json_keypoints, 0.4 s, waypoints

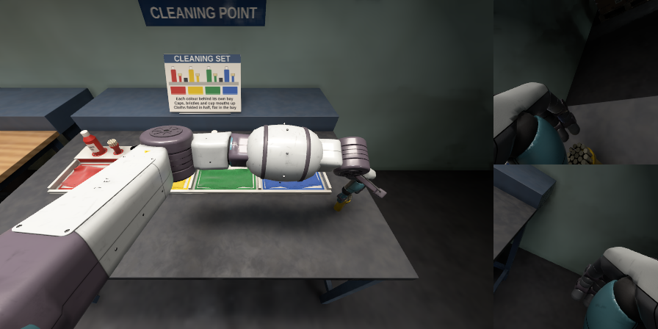R 423 -746 259, 0 0 -100, 98 -20 0, 56, tips 22 20 153, 30 96 155, 6 96 154. L 567 -367 111, 1 0 -100, -54 84 -1, 61, tips 21 -17 153, 30 -99 155, 6 -99 154. Base. Head 0 46. Camera 200 0 636, 70 0 -72, 0 -100 0
{"right": {"points": [423.4, -746.6, 379.3, 386.3, -738.9, 259.3, 460.6, -753.9, 259.3], "thumb": [21.8, 19.8, 153.1], "index": [29.8, 96.0, 154.6], "middle": [5.7, 95.9, 154.0]}, "left": {"points": [566.7, -366.3, 230.6, 545.5, -332.9, 110.3, 589.4, -400.9, 110.9], "thumb": [21.1, -17.3, 153.2], "index": [29.6, -98.8, 154.6], "middle": [6.0, -98.6, 154.3]}, "base": [0.0, 0.0, 0.000], "head": [-0.001, 0.799]}

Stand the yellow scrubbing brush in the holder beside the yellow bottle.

{"right": {"points": [423.8, -746.8, 378.1, 386.8, -739.6, 258.1, 460.9, -754.0, 258.1], "thumb": [21.8, 20.1, 153.1], "index": [30.0, 95.5, 154.6]}, "left": {"points": [567.4, -366.4, 218.6, 545.1, -333.1, 98.5, 589.8, -400.7, 98.8], "thumb": [21.0, -16.8, 153.2], "index": [29.7, -99.4, 154.6], "middle": [6.0, -99.2, 155.0]}, "base": [0.0, 0.1, 0.000], "head": [0.001, 0.799]}
